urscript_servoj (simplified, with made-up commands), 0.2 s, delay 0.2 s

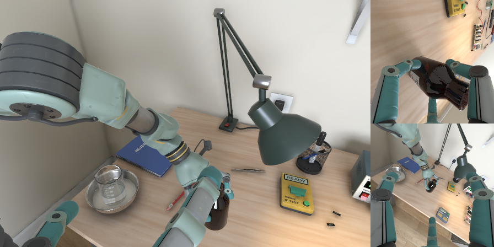R joints 53 42 -20 127 -123 89 -105, 482 -112 359, 44 79 -44, 84 -53 -11, 142, tips 0 -82 147, 71 41 147, -71 41 147. L joints 102 -23 146 82 -43 -63 90, 665 100 70, 49 -44 -75, 73 -27 63, 67, tips 0 39 146, 30 -16 145, -44 -25 147. Torso joints 317. Camera 488 -217 551, 24 79 -56, 96 -29 0
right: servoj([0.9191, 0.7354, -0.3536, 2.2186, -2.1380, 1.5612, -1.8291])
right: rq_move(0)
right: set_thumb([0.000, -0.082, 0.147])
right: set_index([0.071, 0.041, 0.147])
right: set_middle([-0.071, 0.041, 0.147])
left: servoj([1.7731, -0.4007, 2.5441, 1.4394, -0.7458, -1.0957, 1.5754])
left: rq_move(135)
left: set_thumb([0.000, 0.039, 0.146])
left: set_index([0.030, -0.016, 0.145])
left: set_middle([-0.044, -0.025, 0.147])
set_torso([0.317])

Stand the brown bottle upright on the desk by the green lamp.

right: servoj([0.9197, 0.7353, -0.3534, 2.2196, -2.1382, 1.5617, -1.8280])
left: servoj([1.7706, -0.4004, 2.5458, 1.4427, -0.7391, -1.0976, 1.5681])
left: rq_move(118)
left: set_thumb([0.000, 0.044, 0.146])
left: set_index([0.036, -0.019, 0.146])
left: set_middle([-0.049, -0.028, 0.147])
